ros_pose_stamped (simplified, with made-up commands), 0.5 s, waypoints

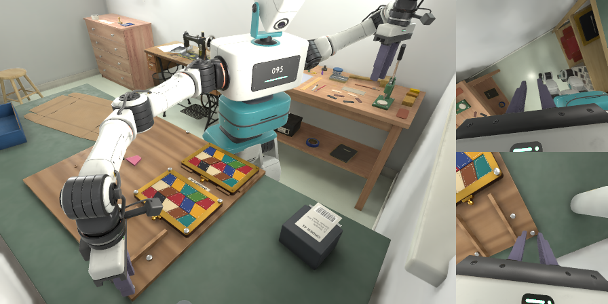R 480 -635 49, -1 1 -100, 97 -25 -1, 29. L 329 301 261, 0 0 -100, 0 -100 0, 29. Base. Camera 817 -608 602, -67 42 -61, 52 86 2
right_pose: {position: {x: 0.4796, y: -0.6350, z: 0.0488}, orientation: {x: -0.792, y: -0.611, z: 0.003, w: 0.006}}
right_gripper: {position: 0.0292}
left_pose: {position: {x: 0.3293, y: 0.3006, z: 0.2610}, orientation: {x: 1.000, y: 0.001, z: 0.000, w: 0.001}}
left_gripper: {position: 0.0292}
base: {forward: 0.0000, left: 0.0000, turn_left: 0.000}

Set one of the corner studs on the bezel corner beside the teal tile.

right_pose: {position: {x: 0.4828, y: -0.6335, z: 0.0280}, orientation: {x: -0.792, y: -0.611, z: 0.001, w: 0.001}}
left_pose: {position: {x: 0.3291, y: 0.3007, z: 0.2611}, orientation: {x: 1.000, y: 0.001, z: 0.000, w: 0.001}}
base: {forward: -0.0001, left: 0.0000, turn_left: 0.000}
